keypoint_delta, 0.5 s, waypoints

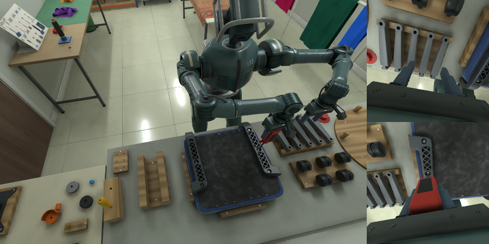R 370 708 424, 0 100 -1, -96 0 -30, 42. L 602 746 525, 0 100 0, -98 0 -20, 60. Base. Camera 968, -2 82 58, 100 3 0

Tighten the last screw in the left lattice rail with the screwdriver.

R490471554491499497510499502 L500500500500500500499500501 B500500500
